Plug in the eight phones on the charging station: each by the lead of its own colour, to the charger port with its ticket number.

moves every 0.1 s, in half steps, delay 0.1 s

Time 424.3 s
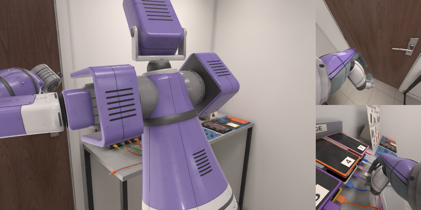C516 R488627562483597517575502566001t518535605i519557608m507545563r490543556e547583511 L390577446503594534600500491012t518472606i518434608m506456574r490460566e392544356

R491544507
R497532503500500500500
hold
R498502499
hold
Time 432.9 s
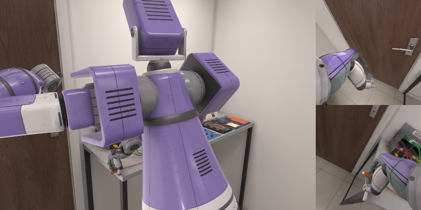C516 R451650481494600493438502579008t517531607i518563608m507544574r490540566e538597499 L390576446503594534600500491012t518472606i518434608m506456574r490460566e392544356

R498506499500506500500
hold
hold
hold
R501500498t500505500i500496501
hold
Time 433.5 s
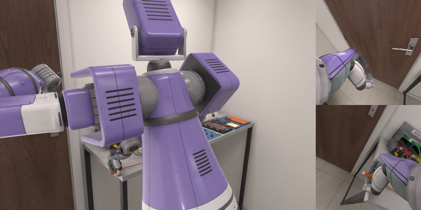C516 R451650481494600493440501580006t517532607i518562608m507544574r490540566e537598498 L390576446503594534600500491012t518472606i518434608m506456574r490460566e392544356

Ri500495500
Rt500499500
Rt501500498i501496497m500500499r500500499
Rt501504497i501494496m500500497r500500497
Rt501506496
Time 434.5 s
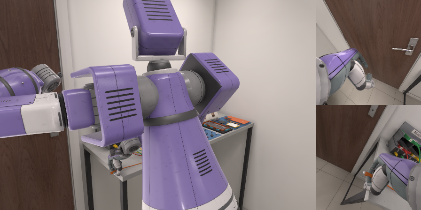C516 R451650481494600493440502580001t518535605i518558608m507544568r490540560e537598498 L390576446503594534600500491012t518472606i518434608m506456574r490460566e392544356

Rt500504499i501495498m500500497r500501497
R501488503499502502500
R503470503497502503500m500500497r500501498e504488512
R511456510495510507500e514484515
R526454524497522509500t501504499m500501498r500501499e528488512
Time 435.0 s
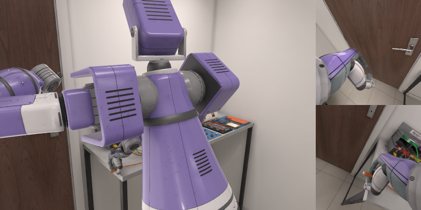C516 R452646481492599492442502581001t517535606i519557608m507544564r490542557e539596500 L390576446503594534600500491012t518472606i518434608m506456574r490460566e392544356

R539458535497532508500e535492508
R542462538497534508500i501495497r500501499e534492505
R542464538497534508500t501506498i501494497e534492505
R542462538497536508500t501505498i501495497e532490505
R542464538497536508500i501494497
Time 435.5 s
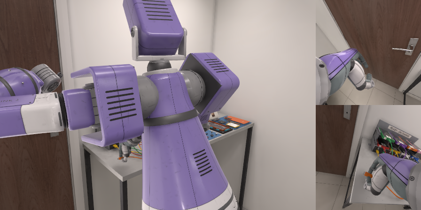C516 R462635491481598493468500595001t518535606i519557608m507545563r490543556e548594502 L390577446503594534600500491012t518472606i518434608m506456574r490460566e392544356

R543464542498536506500i501495497
R540468543498536506500i501494497
R539470545498536506500t501506497i501493496
R542474550499536504500t501505498i501494497e523484508
R540478556499536502500t500504499i501495498e519482511
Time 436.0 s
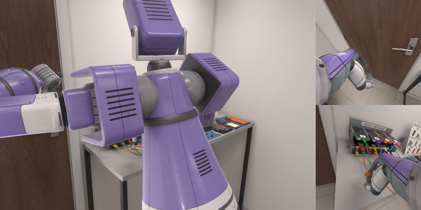C516 R474625504474596500505502600001t518535606i518557608m507545563r490543556e556590503 L390577446503594534600500491012t518472606i518434608m506456574r490460566e392544356

R538480562501536503500e518482508
R537484566502536501500e517484506
R536488567500536500500e515486505
R537492570500536500500e513486506
R537492570500536500500e510488508
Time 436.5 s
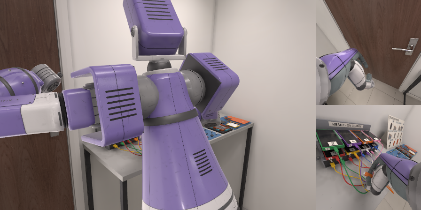C516 R483621520473596508535502594001t517535606i518557608m507545563r490543556e561586505 L390576446503594534600500491012t518472606i518434608m506456574r490460566e392544356

R536490572500536500500e506488506
R533492575501536498500e500488506
R528494579501536498500e490490509
R516498582501534498500
R500504580501528498500t501505498i501494497
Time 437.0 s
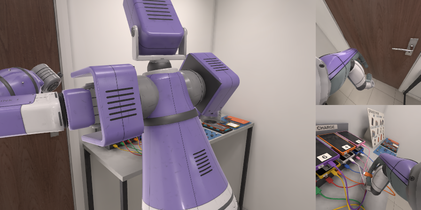C516 R493620541478596516565502576001t517535606i518557608m507545563r490543556e560583507 L390577446503594534600500491012t518472606i518434608m506456574r490460566e392544356

R483506579499520497500t501506497i501493496
R473510571498514499500t501507497i501492496
R471510560499510497500t502508496i502491495
R475508547501508498500t502509496i502491494
R484504528i502490494
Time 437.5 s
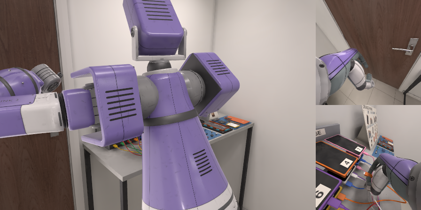C516 R488622561483597517577502564001t518535606i519557608m507545563r490543556e546583510 L390576446503594534600500491012t518472606i518434608m506456574r490460566e392544356

R494502513t501509496
R499500504500500500500t500506498i501494497
R500500500t500503499i501496498
hold
hold
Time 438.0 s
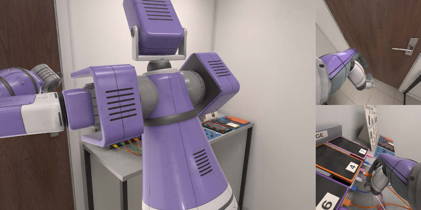C516 R487622563483597517577502564001t518534606i519557608m507545563r490543556e545583510 L390576446503594534600500491012t518472606i518434608m506456574r490460566e392544356

hold
R493498508499496497500
R486498516497492497500e484486509
R485498514497496497500
R490500509498502499500
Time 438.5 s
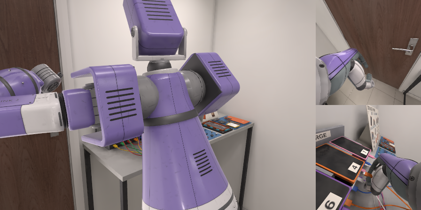C516 R485622565484598516575501566002t518534606i519557608m507545563r490543556e542581512 L390576446503594534600500491012t518472606i518434608m506456574r490460566e392543356

R494500506500506500500
R495500507500506500500
R496500505500504500500t502505498i501495497
Rt502506498i501494497
Ri501493496
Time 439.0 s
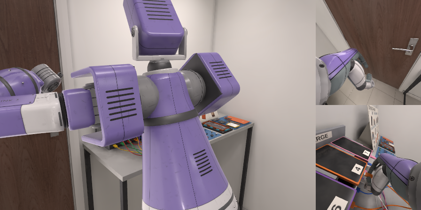C516 R484622566485598515578502563001t517535606i519557608m507545563r490543556e540581512 L390576446503594534600500491012t518472606i518434608m506456574r490460566e392543356

Rt502508497i501492495
Rt503509496i502491494
R498500499500496500500i502490494
R501500496500494500500
R503500499500494500500
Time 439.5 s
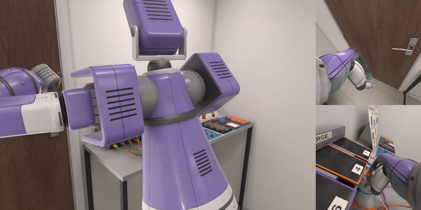C516 R484622566485598515577501564000t517535606i518557608m507545563r490543556e541581512 L390576446503594534600500491012t518472606i518434608m506456574r490460566e392543356

Rt502507497i502492496
R502500501500500500500t501504498i501495497
R499498502500504500500t501503499i501496498
R497498503500506500500
R496500505500506500500t500504499
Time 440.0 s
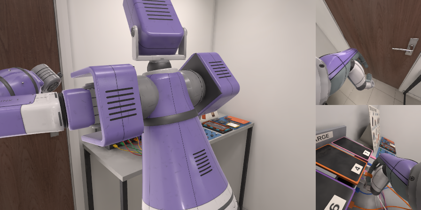C516 R484622566485598515576501564001t518534606i519557608m507545563r490543556e540581512 L390576446503594534600500491012t518472606i518434608m506456574r490460566e392543356

Rt501505498i501495497
Rt501506497i501494496
Rt502507497i501493496
Rt502508497i501492496
Rt502509496i501491495
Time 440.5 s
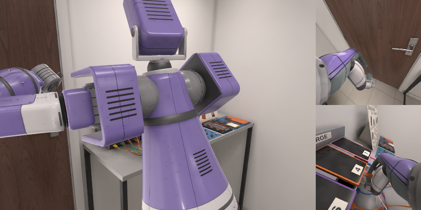C516 R484622567485598516578501563001t517535606i519557608m507545563r490543556e540581512 L390576446503594534600500491012t518472606i518434608m506456574r490460566e392543356

Ri502491495
Rt502510496i502490495
hold
hold
hold
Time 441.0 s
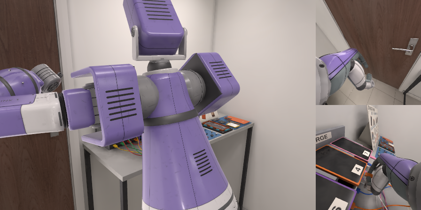C516 R484622567485598516578501563000t517535606i519557608m507545563r490543556e540581512 L390576446503594534600500491012t518472606i518434608m506456574r490460566e392543356

hold
hold
hold
hold
R494500500
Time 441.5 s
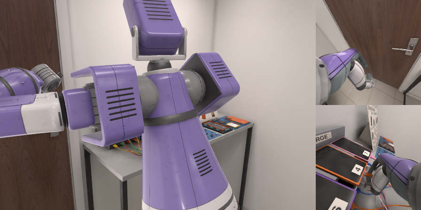C516 R484622567485598516578501563000t517536606i519557608m507545563r490543556e540581512 L390576446503594534600500491012t518472606i518434608m506456574r490460566e392543356

R492500499500504500500t503514493i503486491
R490500503500506500500t503517491i504483488
R489500507500506500500i504482488
R489498509500508500500
R489498509499508502500
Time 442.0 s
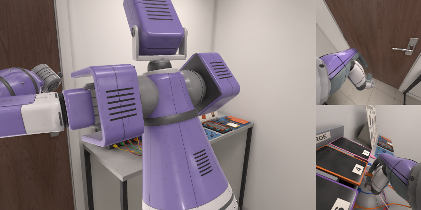C516 R483622567487598516581501559000t517537605i518557608m507545563r490543556e536582512 L390576446503594534600500491012t518472606i518434608m506456574r490460566e392543356

R489498509501506503500
R487498508502504501500
R487498508500502500500
hold
hold
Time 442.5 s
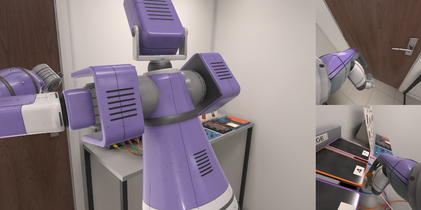C516 R483622568487598517584502555000t514537605i518557608m507545563r490543556e534581512 L390576446503594534600500491012t518472606i518434608m506456574r490460566e392543356

hold
R488498504500500500500t507515492
hold
R489500502500496500500t508514493i504483489
R494498500500490500500
R496498499500490500500
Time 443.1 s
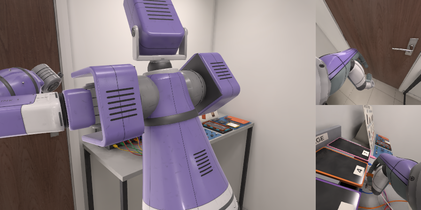C516 R483622567487598517582501557000t516537605i518557608m507545563r490543556e535582512 L390576446503594534600500491012t518472606i518434608m506456574r490460566e392543356

R498500499500490500500
R497500501t505514494i504484490
hold
hold
Rt504514493
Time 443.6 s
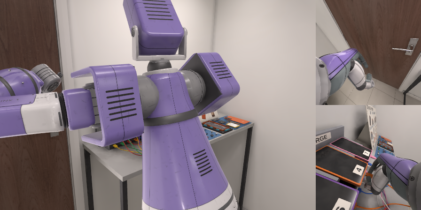C516 R483622567486598517580501560000t517536606i518557608m507545563r490543556e537582512 L390576446503594534600500491012t518472606i518434608m506456574r490460566e392543356

hold
R500500500
hold
hold
hold
R500500500
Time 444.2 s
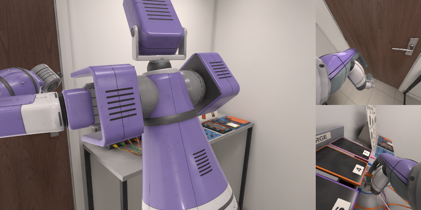C516 R483622567486598516580501560000t518536606i518556608m507545563r490543556e538582512 L390576446503594534600500491012t518472606i518434608m506456574r490460566e392543356

hold
hold
hold
Rt502510495i502489493
Rt501503499i501496499
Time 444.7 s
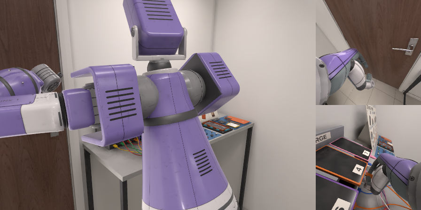C516 R483622567486598516580501560000t518536606i518557608m507545563r490543556e538582511 L390576446503594534600500491012t518472606i518434608m506456574r490460566e392543356

Rt500499500i500501500
Rt500499500
Rt500499500i500502499
Rt500498501
Rt500496500i499503500
Ri499502500
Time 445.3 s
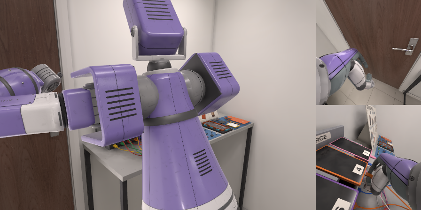C516 R483622567486598516580501560005t518532607i518560608m507545563r490543556e538582511 L390576446503594534600500491012t518472606i518434608m506456574r490460566e392543356

Rt500499499i499503500m500499502r500499502
Rt500501500m500499506r500499505
Ri500501500m500498507r500497506
R501500498503500503500m500499507r500498506
R501498496506498506500m500500505r500499505
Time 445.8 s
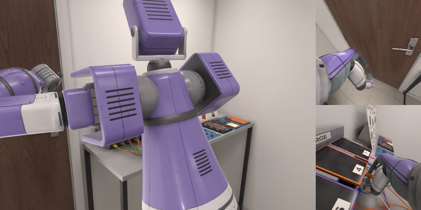C516 R483622567486598517580501560007t518531607i518563608m507543569r490540561e538582511 L390576446503594534600500491012t518472606i518434608m506456574r490460566e392543356

R508498488507498505500
R514498484507500505500m500501502
R514498484505500504500r500500501
R513498486503498503500
hold
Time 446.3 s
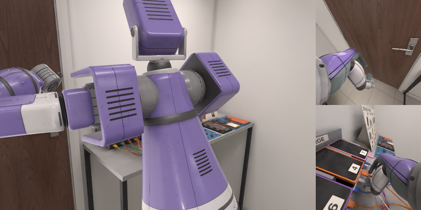C516 R486621563481596522579501561007t518531607i518563608m507544574r490540566e545584510 L390576446503594534600500491012t518472606i518434608m506456574r490460566e392543356

hold
hold
hold
R500502500500502500500t500503500i501496500
R502502501500504500500t500505500i501495500
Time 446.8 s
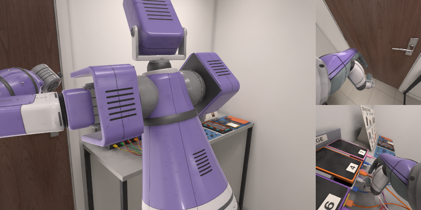C516 R486621563481596522579502562007t518531607i518563608m507544574r490540566e545584510 L390576446503594534600500491012t518472606i518434608m506456574r490460566e392543356

Ri501494500
hold
R499500502
Rt500501500
R497500503500502500500t500497499i500499499
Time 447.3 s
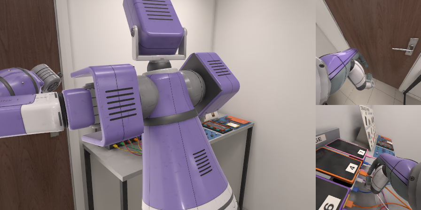C516 R486622563481596523580502560000t518536607i519556608m507544574r490540566e545584510 L390576446503594534600500491012t518472606i518434608m506456574r490460566e392543356

R497500503500504500500t500501498i500496498m500500499r500500499
R496500505500506500500t500501500i499500500m499500501r500500501
R494500504500508500500t500501500i500499500r500501500
R494500506500508500500t501504498i501496498m500500498r500501498
R494500506500506500500t501506497i501493496r500500497
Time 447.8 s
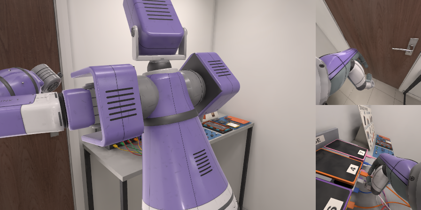C516 R486622564483596524583502556000t516536606i519555608m506544574r490541565e542584510 L390576446503594534600500491012t518472606i518434608m506456574r490460566e392543356

R494500506t502507497i502492496m500500497r500500497
Rm500500497r500500497
Ri501493497m500500497r500500497
R494502506500500500500t502504499i500495498m500500497r500500497
Rt502503499i500496499m500500497r500500497
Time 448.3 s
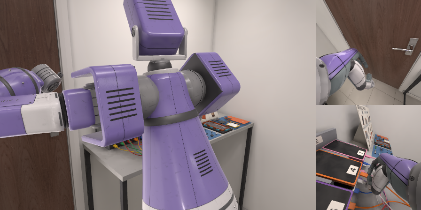C516 R486622564483596524584501554000t516539605i520553606m506544569r490541561e541584510 L390576446503594534600500491012t518472606i518434608m506456574r490460566e392543356

Rt502502500i500497500m500500497
Rt502501500i500498500m500500497r500501498
R492500506500500500500m500500499r500501500
R491502507500502500500t502500500m500500502r500500502
R492502510500504500500i500499500m500500503r500500503
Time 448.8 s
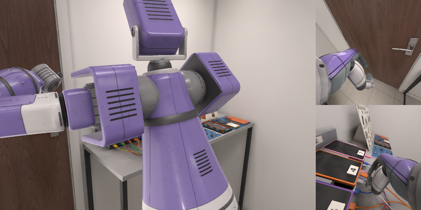C516 R486622564483596524584501554000t515537605i519553608m506544566r490541559e540584510 L390576446503594534600500491012t518472606i518434608m506456574r490460566e392543356

R492502510500506500500m500500504r500499503
R492500510500506500500m500500503r500500503
R492500510500504500500t504501501m500500503
R493500508500502500500r500500502
Rm500500502
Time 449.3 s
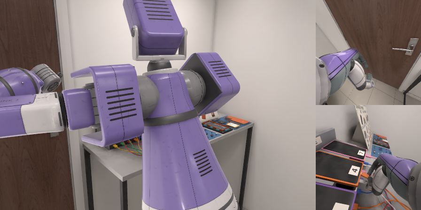C516 R485622565484596525586501550000t513536606i519554608m507543571r490541563e538584510 L390576446503594534600500491012t518472606i518434608m506456574r490460566e392543356

hold
Rr500500501
hold
R497500509
R499500510m500500501
R499500510
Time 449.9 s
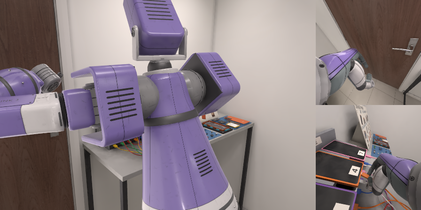C516 R485622565484596525586501550000t512536606i519554608m507543572r490541564e538584510 L390576446503594534600500491012t518472606i518434608m506456574r490460566e392543356

R499500510
R498500512
hold
hold
hold
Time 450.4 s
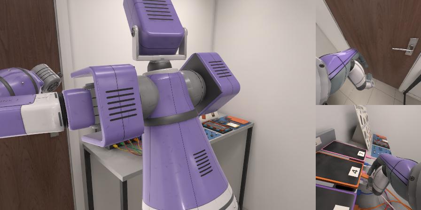C516 R485622566484596525586501550000t512536606i519553608m507543573r490541564e538584510 L390576446503594534600500491012t518472606i518434608m506456574r490460566e392543356

hold
R499502510
hold
R498502512
R498502512
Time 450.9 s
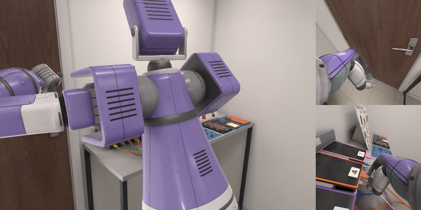C516 R486622566484596525586501550000t512536606i519553608m507543573r490541564e539584510 L390576446503594534600500491012t518472606i518434608m506456574r490460566e392543356

hold
hold
hold
hold
R499500502500496500500t506500501i500501500
R501500496500490500500t506497501i499505500m500500501r500499501
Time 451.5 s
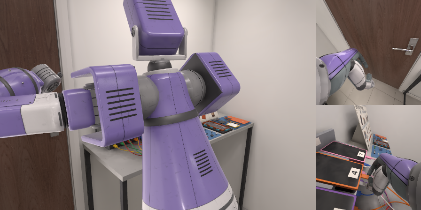C516 R486622566483595525585501553000t513536606i519554608m507543573r490541564e540584510 L390576446503594534600500491012t518472606i518434608m506456574r490460566e392543356

R503502492500488500500t505493502i499510500r500499502
R503500492500490500500t504492501i499510500m500500501
R501498492498490499500t503493501i499507500r500500501
R500498494498492499500
Rt500499500
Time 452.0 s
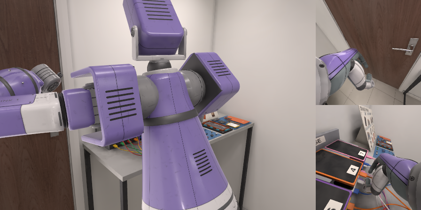C516 R486621564481596523580501560011t518528607i517565608m507543574r490540566e544584510 L390576446503594534600500491012t518472606i518434608m506456574r490460566e392543356

hold
Rt499501500
hold
R501496498t500498500i500503500
R506478494500498500500t500496500i500505500e511488506
R511456487502496501500e522482510
R520436473503486503500
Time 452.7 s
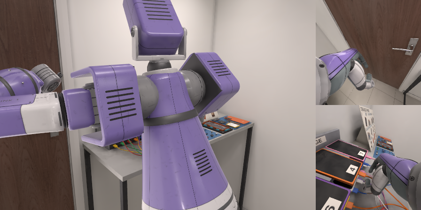C516 R487618563481595523579501561015t517526607i517569608m507543574r490540566e547582511 L390576446503594534600500491012t518472606i518434608m506456574r490460566e392543356

R526426460504474506500
R526424454504466506500
R519430452503464503500
R508438452502464501500
R501444454502464501500e541466504
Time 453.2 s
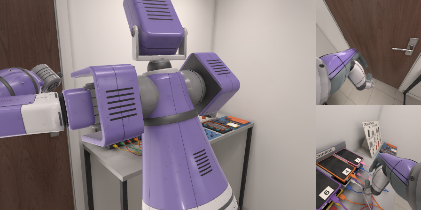C516 R492597550471594520558501582017t517525607i517570608m507543574r490540566e563575511 L390576446503594534600500491012t518472606i518434608m506456574r490460566e392543356

R497448453500464500500
R495450452498464499500
R493452453500464500500
R493452453501464498500
R494454456501466498500
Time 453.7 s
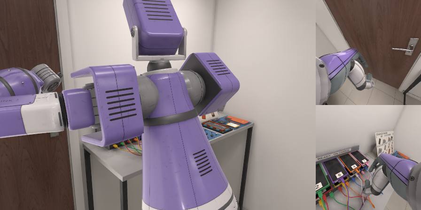C516 R491585538466594511531500595017t517525607i517570608m507543574r490540566e570568512 L390576446503594534600500491012t518472606i518434608m506456574r490460566e392544356

R492458461498470499500
R495470471498476499500e512476502
R496480480500484500500e512474502
R499490489500492500500
hold
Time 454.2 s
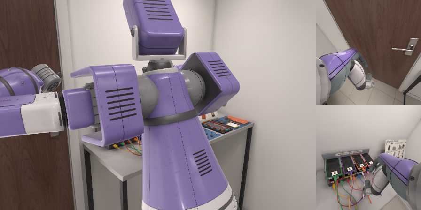C516 R489576530466594504509499600017t517525607i517570608m507543574r490540566e572562512 L390576446503594534600500491012t518472606i518434608m506456574r490460566e392543356

hold
hold
hold
hold
hold
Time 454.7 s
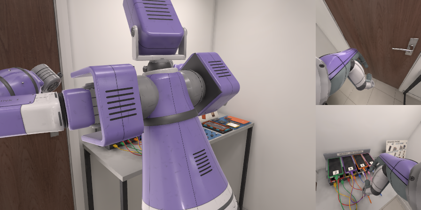C516 R489576530466594503508500600017t517525607i517570608m507543574r490540566e572562512 L390576446503594534600500491012t518472606i518434608m506456574r490460566e392543356

hold
hold
hold
hold
hold
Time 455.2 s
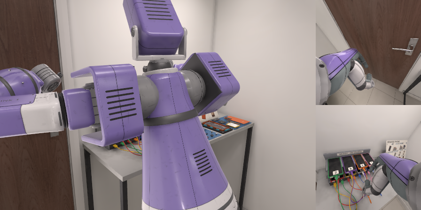C516 R489576530466594503509500600017t517525607i517570608m507543574r490540566e572562512 L390576446503594534600500491012t518472606i518434608m506456574r490460566e392543356

done
